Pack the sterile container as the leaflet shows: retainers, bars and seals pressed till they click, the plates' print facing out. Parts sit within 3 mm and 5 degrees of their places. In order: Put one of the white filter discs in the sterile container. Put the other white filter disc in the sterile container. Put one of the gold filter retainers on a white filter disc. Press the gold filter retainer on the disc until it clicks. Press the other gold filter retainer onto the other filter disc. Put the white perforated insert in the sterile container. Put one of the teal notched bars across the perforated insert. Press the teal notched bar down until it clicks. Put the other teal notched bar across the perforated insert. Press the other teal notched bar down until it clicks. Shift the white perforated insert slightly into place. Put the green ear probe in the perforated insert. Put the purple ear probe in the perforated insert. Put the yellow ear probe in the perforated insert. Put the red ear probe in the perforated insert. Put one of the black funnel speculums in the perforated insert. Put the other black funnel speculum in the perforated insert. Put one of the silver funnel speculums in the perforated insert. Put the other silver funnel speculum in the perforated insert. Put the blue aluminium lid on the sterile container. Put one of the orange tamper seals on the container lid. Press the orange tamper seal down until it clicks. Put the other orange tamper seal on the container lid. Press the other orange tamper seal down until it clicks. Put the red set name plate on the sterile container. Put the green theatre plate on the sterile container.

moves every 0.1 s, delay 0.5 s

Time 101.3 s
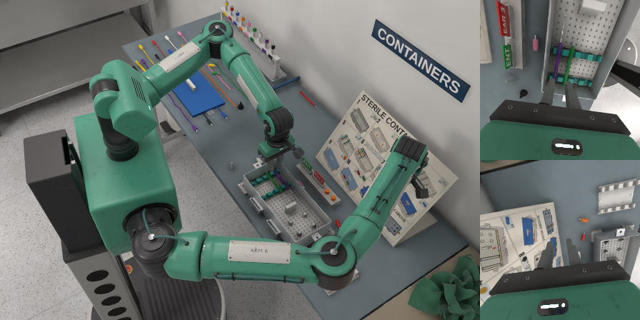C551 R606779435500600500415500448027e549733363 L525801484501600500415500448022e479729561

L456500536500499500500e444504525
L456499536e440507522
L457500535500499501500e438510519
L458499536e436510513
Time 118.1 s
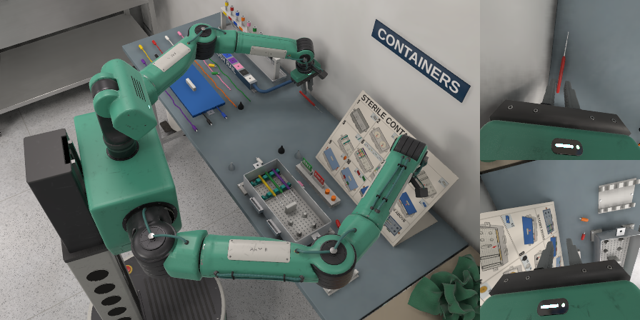C551 R606779435500600500415500448027e549733363 L566812588518598511415521451018e464741575

L499507499
hold
L499500499
L499500499500499500482
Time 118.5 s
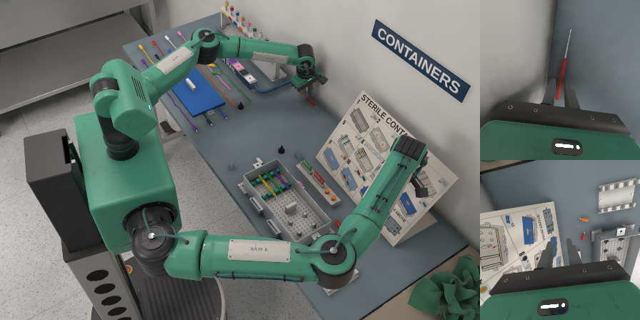C551 R606779435500600500415500448027e549733363 L567819589517598510416520450018e466745573

hold
hold
hold
hold
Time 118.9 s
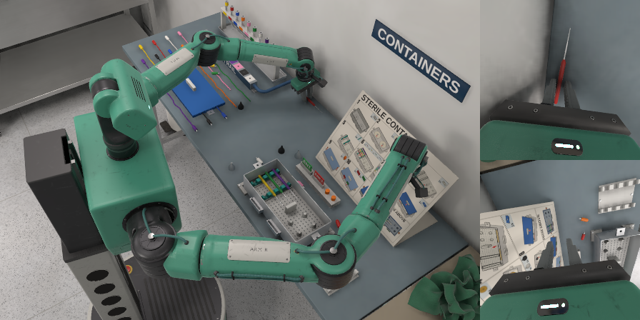C551 R606779435500600500415500448027e549733363 L567822589517598511416520450018e467747573

L499495500
L499489499
L498474497e500485501
L496461492
L492455481
L487459470
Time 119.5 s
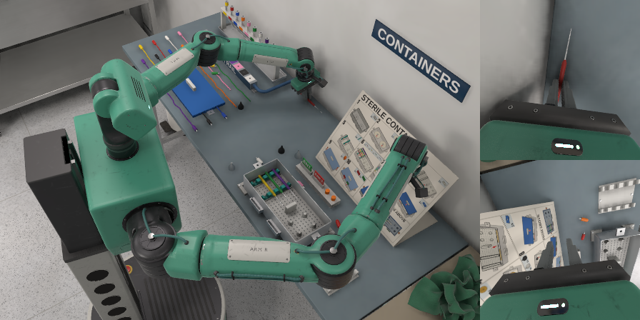C551 R606779435500600500415500448027e549733363 L567822589517598511416520449008e467747573

L483467461499500502500
L480477455
L479486451498500503500
L478491449
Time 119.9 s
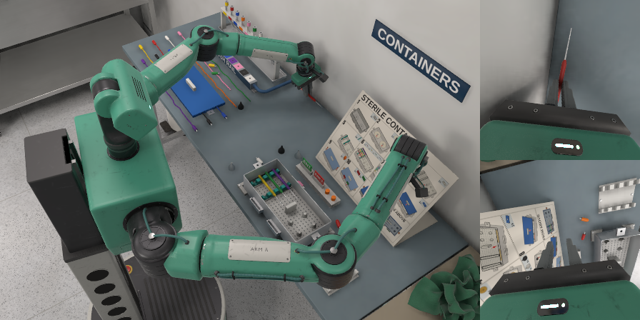C551 R606779436500600500415500448027e549733363 L567813588518598511417521449008e465741574

L478495448498500503500
L478498448498500503500
L478500448498501503500
L478500448e506495496
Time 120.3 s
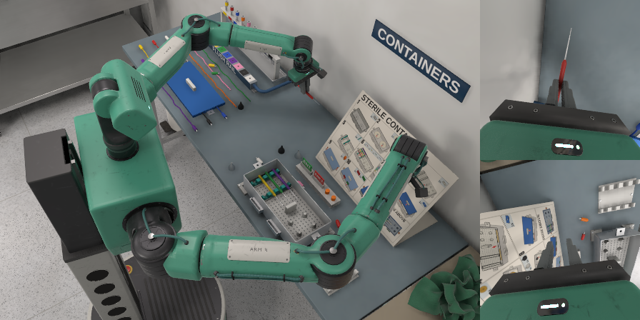C551 R606779435500600500415500448027e549733363 L560799573516598510416519449008e459733578

L478500448499500503500e509494494
L478500448498500503500e511496493
L478500448498500503500
L478499449
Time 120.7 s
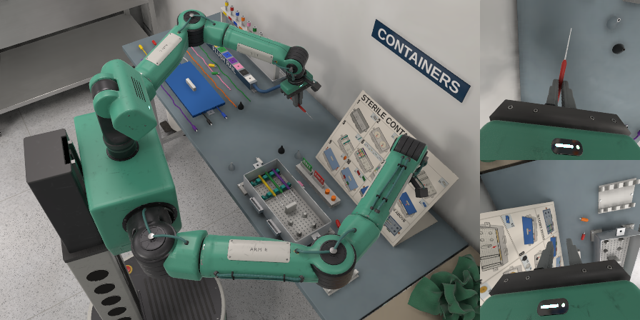C551 R606779435500600500415500448027e549733363 L551796551513599508416515448008e456730579

L478499449499500502500
L478499449498500503500
L479500449498500503500
L479500449498500502500e522496482
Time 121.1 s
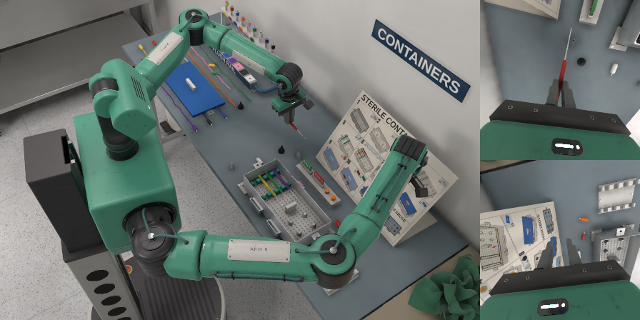C551 R606779435500600500415500448027e549733363 L543797532510599506415512449008e459727577

L478500449498500502500
L478500449498500502500
L478503450499500502500
L479506452499500503500
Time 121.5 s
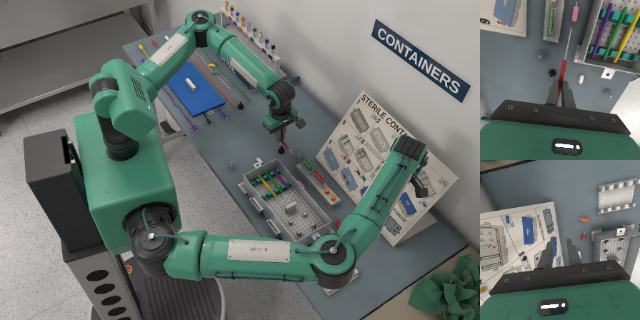C551 R606779435500600500415500448027e549733363 L532797507506600504415507448008e466726572

L483510460
L487512471498500501500
L492509486
hold
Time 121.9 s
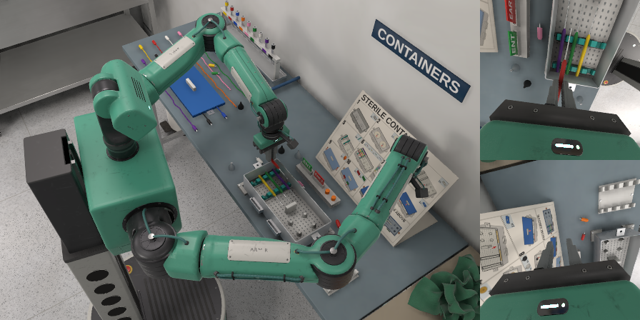C551 R606779435500600500415500448027e549733363 L523797486503600502415504448008e475725564

L499499501500500500500
hold
L500500500
L500505500
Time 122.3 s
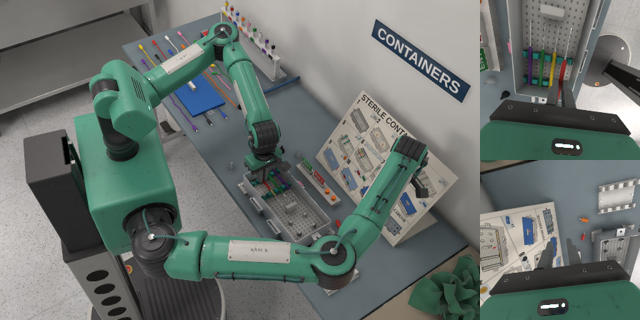C551 R607779435500600500415500448027e549733363 L516801468500600501415500448008e485727554

L500511501
L500515501
L499516501
L499514500e503506497
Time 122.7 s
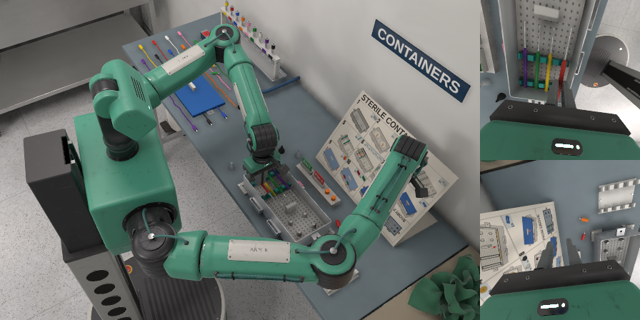C551 R606779435500600500415500448027e549733363 L515802468500600500415500448008e485727553

L498511500
L498508500
L499505500
hold
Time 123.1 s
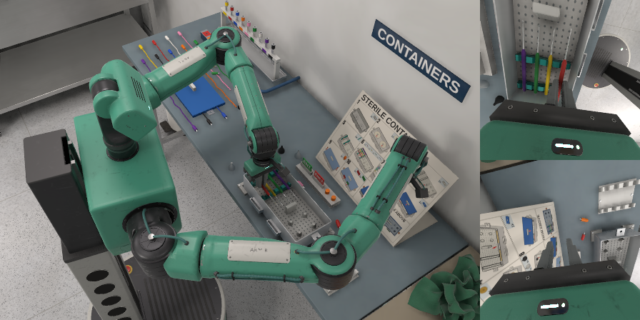C551 R606779435500600500415500448027e549733363 L516806468500600500415500448008e486730553

hold
hold
hold
hold
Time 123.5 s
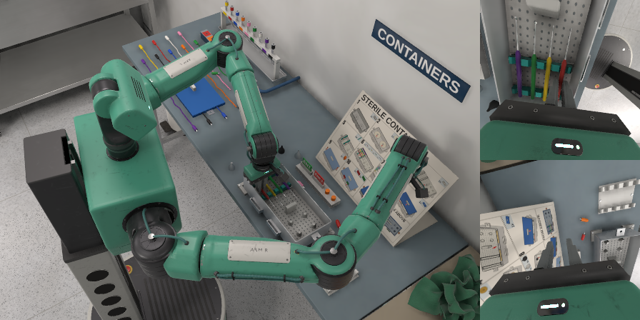C551 R606779435500600500415500448027e549733363 L516812468500600500415500448008e486732553

L498499501
hold
L499499501
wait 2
L499499501500500500510
L499499501500500500507
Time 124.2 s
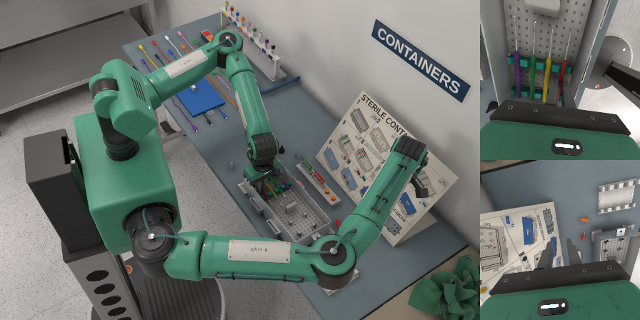C551 R607779435500600500415500448027e549733363 L516812468500600500415500448008e487732553

hold
hold
L499498500
L499493500
L499486501
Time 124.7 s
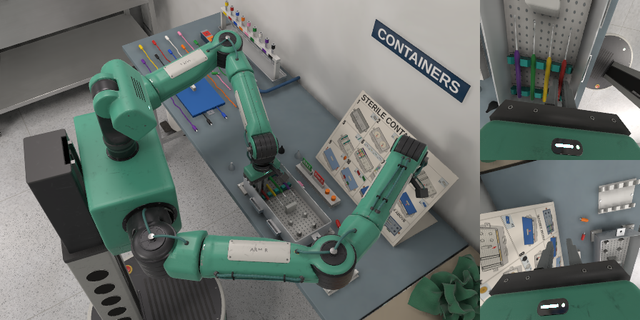C551 R606779435500600500415500448027e549733363 L516812468500600500414500448017e486732553

L503477511
L508473523500500500525
L514477537
L517486546
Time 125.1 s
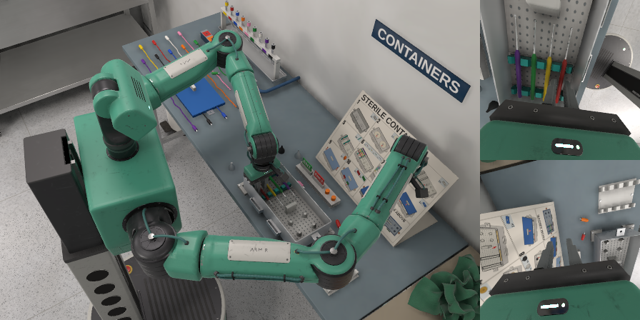C551 R606779435500600500415500448027e549733363 L516812468500600500414500448015e486732553

L519493551
L519497551e477501521
L519500550
L520503549500499499500
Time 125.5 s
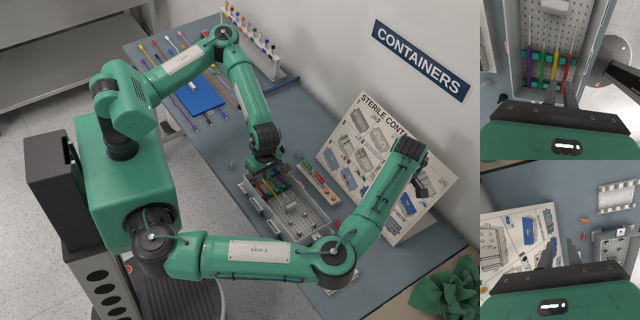C551 R607779435500600500415500448027e549733363 L518804473500600500414500448018e483728557

L519509549
L517515546
L512522532
L507525518
